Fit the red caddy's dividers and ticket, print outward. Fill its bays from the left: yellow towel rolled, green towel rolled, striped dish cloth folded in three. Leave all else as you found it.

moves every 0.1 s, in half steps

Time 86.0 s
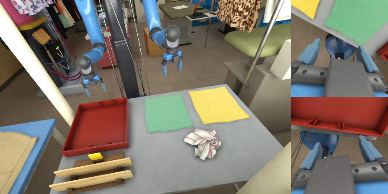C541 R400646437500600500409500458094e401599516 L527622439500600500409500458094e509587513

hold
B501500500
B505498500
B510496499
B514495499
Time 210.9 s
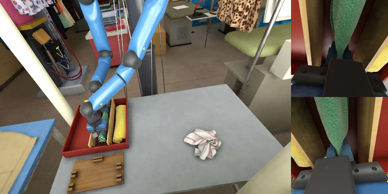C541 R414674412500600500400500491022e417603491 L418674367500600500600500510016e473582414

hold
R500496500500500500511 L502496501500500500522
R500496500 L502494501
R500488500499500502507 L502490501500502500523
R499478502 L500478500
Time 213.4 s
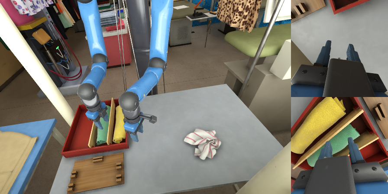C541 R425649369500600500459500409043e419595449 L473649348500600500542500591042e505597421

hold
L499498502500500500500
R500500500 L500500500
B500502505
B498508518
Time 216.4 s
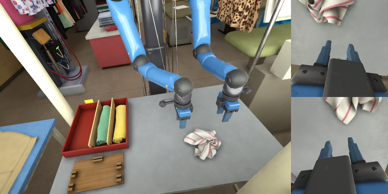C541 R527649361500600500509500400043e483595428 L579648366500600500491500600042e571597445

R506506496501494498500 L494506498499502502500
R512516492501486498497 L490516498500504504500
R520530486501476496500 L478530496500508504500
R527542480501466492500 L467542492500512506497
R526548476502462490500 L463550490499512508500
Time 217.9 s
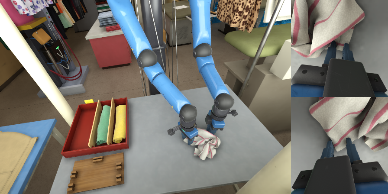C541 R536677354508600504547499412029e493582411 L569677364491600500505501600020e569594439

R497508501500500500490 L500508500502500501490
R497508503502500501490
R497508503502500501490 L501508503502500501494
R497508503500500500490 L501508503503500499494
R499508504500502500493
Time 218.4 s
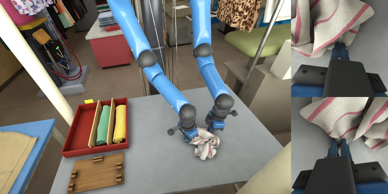C541 R536677354509600502547498412010e492583412 L569677363492600501505499600003e569594438

R499508504502502501494
R499508504502500501495
hold
L501508503502500501500
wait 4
R497494501 L499494502
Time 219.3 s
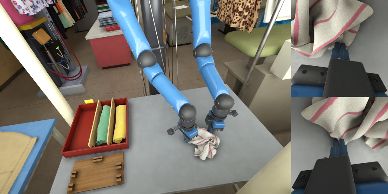C541 R536677354509600502547498412003e492584412 L569677363492600501505499600003e569594438

R497476501 L500478500
R496448499498502499500 L501448498498500499500
R493426497494504500500 L501424498494498498500
R475416497487512499500 L502414494488494498500
R460412498483522500500 L504414491482492495500
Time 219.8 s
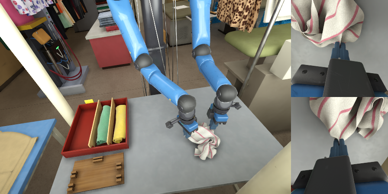C541 R534662353509600497543494410002e486591421 L569662362493600496503504600003e569597444

R448412495479528498500 L508414486477490493500
R442412490475530499500 L509412482473488492500
R440412488472530500500 L508410479471488493500
R444410485470528499500 L505410476471488493500
R449408476469522497500 L503408471470490495500
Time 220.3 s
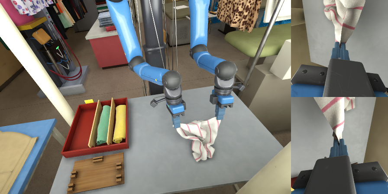C541 R519638351506596471518470406002e476599435 L571638357501596471493529595003e568599452

R455406468469518497500 L497406464467494496500
R460404459467512498500 L491406458465496495500
R465404452465506497500 L486406452465498495500
R471404448465502497500 L485404449465498495500
R474410451465500497500 L484410451467500496500
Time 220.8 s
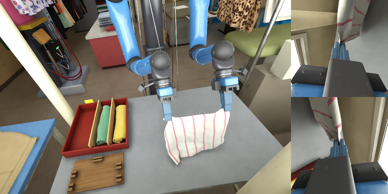C541 R509611339506582442508442419002e473600437 L568612345506581442492558581003e566599451

R477442472475500499500 L485442471475500497500
R482484495487500499500 L488484498485500499500
R486530525498502499500 L492530527498500499500
R490564550508502501500 L494564549508500501500
R491576567514500503500 L494576566515500501500
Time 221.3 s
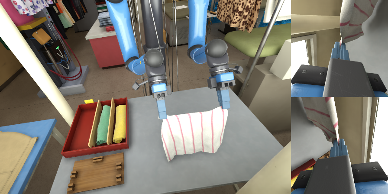C541 R504611341507576435507435424002e469602443 L565611347507576435492565576003e566601457

R492576576516500502500 L494576577516500502500
R491576580516500502500 L494576581516500502500
R490576582516500502500 L494576583516500502500
R490574582516500502500 L492576583517500500500
R492576583516500502500 L492576583517500500500
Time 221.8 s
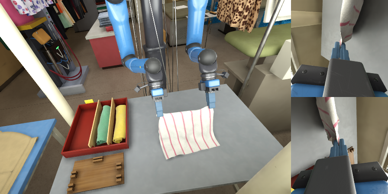C541 R502632362506585447509447416002e461603460 L563632369505585447492553585003e567603476

R491574584516500502500 L493574585516498502500
R491572584516500502500 L493572585516498502500
R489570584518500503500 L493570585517500500500
R489568584518500503500 L491568584519500501500
R491564584516500502500 L491564584518500503500
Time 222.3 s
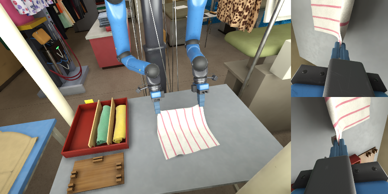C541 R499651385504592461510461409002e452602474 L560651391504592461491539592003e569602493

R491562584516500502500 L493560585516500502500
R491558584516500502500 L493560585516500502500
R490556582516500502500 L492558583516500502500
R491552574515500501500 L493552574513500501500
R493548564 L495548564509500499500
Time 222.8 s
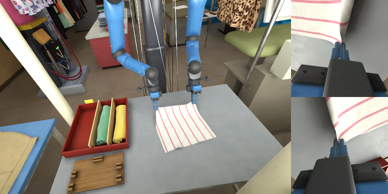C541 R497667407503596474510474404002e442599481 L558667413503596474490526596003e573599506

R493542557504500500500 L496542556
R494536549504500501513 L496536550502500501513
R495524535506500502500 L497524535506500502500
R498510521510500502529 L498510521510500502529
R499504515513500501500 L499504513513500501500
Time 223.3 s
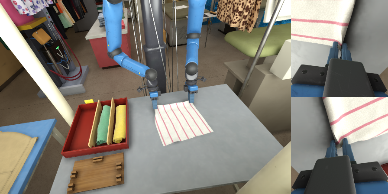C541 R496674418502598479510479403025e437597481 L557674424502598479490521597018e576597512

R499502513511500500514 L498502512511500500522
R499502519510500502500 L497502520510500502500
R497502529512500502500 L497502531512500502500
R496500539513500501500 L497500542513500501500
R495494545513500501500 L496494544511500500500
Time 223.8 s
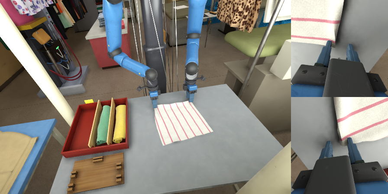C541 R495675425501599489510489401039e436597482 L557675431501599490490510599040e576597512

R496476526510500502500 L497476525510500502500
R500458500508500501500 L498460499510500502500
R507456466506500500500 L500456466508500501500
R515460439506500500500 L500460438506500500500
R517468421506500500500 L499468418506500500500
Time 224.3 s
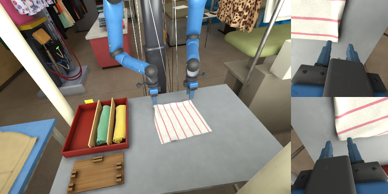C541 R496665422501600497510497401039e441599481 L556665428500600497490503599040e573599507

R518476413506500502500 L500476412
R516484431 L499484429502500501500
R511490455502500501500 L500490455502500501500
R503494480 L499494480
L499496497
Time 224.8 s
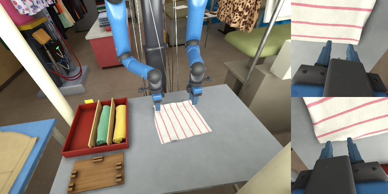C541 R500661405500600501510501401039e453603471 L556661411500600500490500599040e569603491

hold
hold
L501500498
hold
R503500499 L501500498
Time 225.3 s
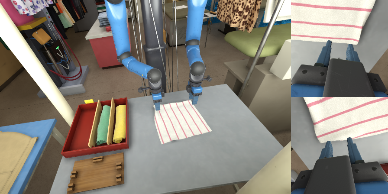C541 R500661406500600500510500401039e453602471 L556661412500600500490500599040e569603491

L503500499
R502500501
L500500500
hold
hold
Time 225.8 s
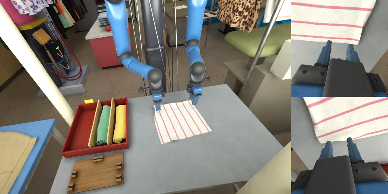C541 R500661406500600500510500401039e454603470 L556661411500600500490500599040e569603490

R500512500500498500500 L498512506500498500500
R501530498500494500500 L498528512501494498500
R501548498498490499500 L499548519501490498500
R501560498498488499500 L498562523500488500500
R501560498498490499500 L498560516500492500500
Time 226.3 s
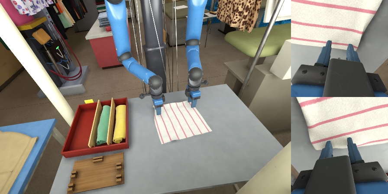C541 R500673405500600500518500402039e454603470 L556673416501600500482500598040e570602493

R501548498498496499491 L499546508498496499490
R500526500 L499526502
R500508500500500500490 L500508500500500500480
L500508500502500501500
R501508498501500498490 L501508498500500500490
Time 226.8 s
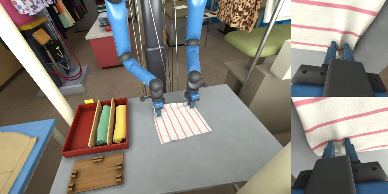C541 R500677406500600500519500402023e455603469 L556677416501600501481500598018e570602492

R501508498501500498490 L501508496500500500490
R499508497500500500490 L503508499500500500491
R499508497500500500490 L503508499502500501494
R501508498500500500495
R500508500500500500495
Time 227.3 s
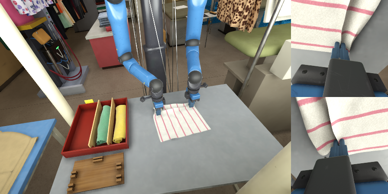C541 R500677405499600500519500402003e455603468 L556677416500600501481499598003e569602492

hold
hold
R499496497 L501496496498500499500
R500480496499500497500 L502480494496500499500
R503454493493500497500 L504454491492500499500
R504432489488502498500 L503432486490500498500
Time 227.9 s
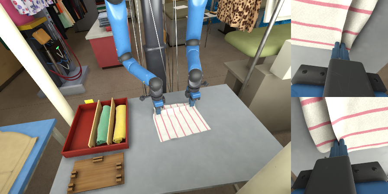C541 R501672404500600498519498402002e454603470 L556672415500600498481502598002e570602494

R509422482486504497500 L510422474486504497500
R514422473484506498500 L518422460484506498500
R523424464481510499500 L525424445482510497500
R527426457479512498500 L530426432480512497500
R531428454480514497500 L534428427480514497500
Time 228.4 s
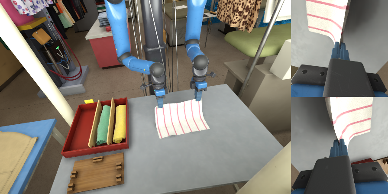C541 R505651396502598481512481402002e454603468 L561651403502598482489518598002e569603492

R534428457481514499500 L534428429479514498500
R535428460479516498500 L535428430479514498500
R535428464479516498500 L537430431479516498500
R539430466478516500500 L539430431478518500500
R543430465478518500500 L542430430478518500500
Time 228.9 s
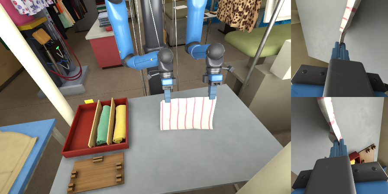C541 R515631385499593462497462408002e462603459 L571631383498593463503537593002e567603479

R546432469480520501500 L545432432478518500500
R550436470480520503500 L547436432480520503500
R557440475479520505500 L551440434480520503500
R564442478479520505500 L555442435480520503500
R567446481481520504500 L558446439479520505500
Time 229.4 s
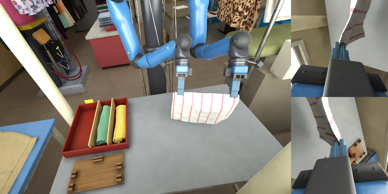C541 R530613377487583446481444419002e479601448 L585613364487584447519554582002e572602463

R562452483483520504500 L555452446481520505500
R547464488486514503500 L541464460486514503500
R530478494491508501500 L525478475491508501500
R511490498496504500500 L508490490
L501494498
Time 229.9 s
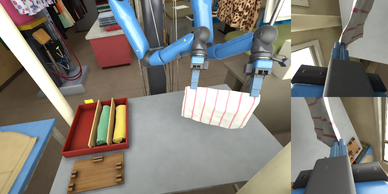C541 R542605374478576439474436428002e492597443 L595605354478577440526564573002e579599453

L497498501498500499500
hold
hold
hold
hold
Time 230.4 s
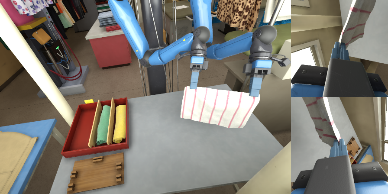C541 R541605374478576439474436428002e491597444 L594605354478577440526564572002e579599454

L499498502
L499498504
hold
hold
hold
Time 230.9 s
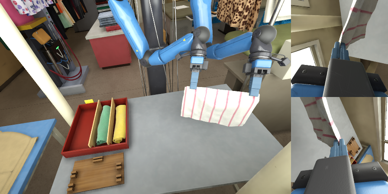C541 R541605374478576439474436428002e491597444 L594605355478577440526564572002e579599454

hold
hold
hold
hold
hold
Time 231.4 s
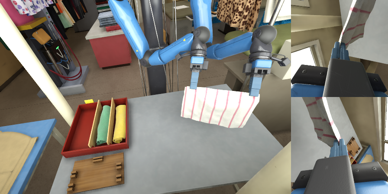C541 R541605374478576439474436428002e491597444 L594605355478577440526564572002e579599454

R492502493500496500500 L494504500500496500500
R481508482500492500500 L484508498502492501500
R464516467502486501500 L467514496502486501500
R449522455503480499500 L453520493500480500500
R439524447503476499500 L445524494501476498500
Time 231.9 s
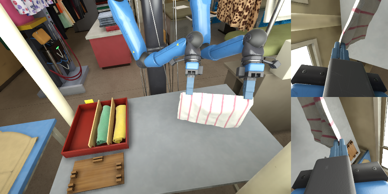C541 R534608367485577438482437425002e484599444 L588608354485577438518563575002e575600457

R436526443500474500500 L441526492503474499500
R436526443500474500500 L443526493502474501500
R438526444502474501500 L445528494502474501500
R442528445502476501500 L446530494502476501500
R443532452503478499500 L448532497502478501500
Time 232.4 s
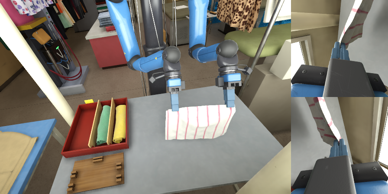C541 R517616352500579438500438421002e472602446 L572616352500579438499562579002e568602461

R449544472506482500500 L452542507506482500500
R459556495508488501500 L461554517508488501500
R469564520510494502500 L471564530510494502500
R478568541513498501500 L479570543513500501500
R486568554513500501500 L486568554515502501500
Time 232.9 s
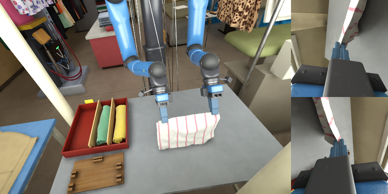C541 R506632352506584446509446417002e466603452 L562632358506584445492555583002e566603467

R489566562512500502500 L489566562514500503500
R491564567514500503500 L489564568514500503500
R492562570515500501500 L490562571515500501500
R492560572515500501500 L492560572515500501500
R492558572515500501500 L494558571515500501500
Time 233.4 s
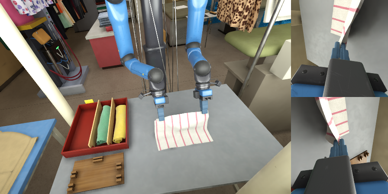C541 R504650371504590457509457410002e459603464 L560650377504590457491543590002e567603481

R494556573515500501500 L492556572515500501500
R494554573515500501500 L492554572516500502500
R492552572516500502500 L494552573516500502500
R492550570516500502500 L492550572515500501500
R494544566513500501500 L492546565512500502500
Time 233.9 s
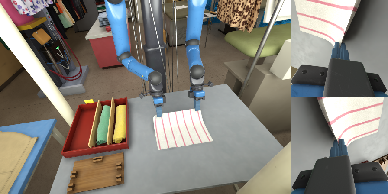C541 R502665391503595470510470405002e452602472 L558665397503595471490530595002e570602493

R493542562511500500500 L494540560510500502500
R494538554508500501500 L494536554508500501500
R496530544504500500511 L495530545506500500511
R496518528506500500500 L497518529506500500500
R499506515510500502524 L499506513508500501525
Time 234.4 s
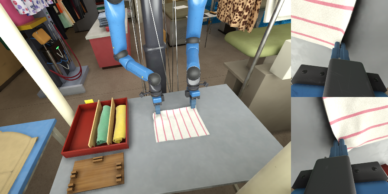C541 R500674404502597477510477403002e447601476 L556673410502597478490523597002e572601500

R500500504511500500500 L499500504510500502500
R501498503511500500519 L499498504510500502529
R500492506513500501500 L500492506513500501500
R500482506515500501500 L500482506516500502500
R500466496518500503500 L500466496518500503500
